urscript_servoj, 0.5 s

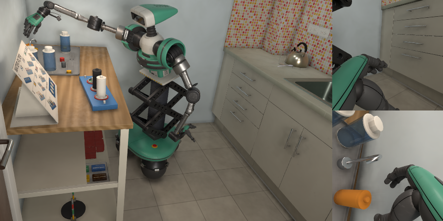R joints 121 51 -81 49 88 -67 -48, 722 -477 1030, 27 -39 -88, 81 59 -1, 64, tips 15 7 124, 24 86 125, 6 86 125, -10 40 66, -22 39 59. L joints -7 35 -39 60 59 -100 -125, -112 351 433, -77 32 -55, 60 63 -48, 96, tips 15 12 123, 21 -106 124, 4 -106 125, -13 -107 122, -28 -104 102. Torso joints 131. Base. Camera 1308 1432 1532, -63 -62 -47, -74 66 12
servoj([2.1203, 0.8932, -1.4172, 0.8541, 1.5406, -1.1696, -0.8452]) # right
rq_move(86) # right
set_thumb([0.015, 0.007, 0.124]) # right
set_index([0.024, 0.086, 0.125]) # right
set_middle([0.006, 0.086, 0.125]) # right
set_ring([-0.010, 0.040, 0.066]) # right
set_little([-0.022, 0.039, 0.059]) # right
servoj([-0.1240, 0.6117, -0.6756, 1.0466, 1.0289, -1.7392, -2.1791]) # left
rq_move(0) # left
set_thumb([0.015, 0.012, 0.123]) # left
set_index([0.021, -0.106, 0.124]) # left
set_middle([0.004, -0.106, 0.125]) # left
set_ring([-0.013, -0.107, 0.122]) # left
set_little([-0.028, -0.104, 0.102]) # left
set_torso([0.131])
set_base([0.000, 0.000, 0.0000])

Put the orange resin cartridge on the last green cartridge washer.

servoj([2.0364, 0.9384, -1.4298, 0.9334, 1.4799, -1.0548, -0.7678]) # right
rq_move(85) # right
set_little([-0.021, 0.039, 0.059]) # right
servoj([-0.1246, 0.6121, -0.6755, 1.0484, 1.0289, -1.7392, -2.1786]) # left
set_base([0.000, 0.000, -0.0001])
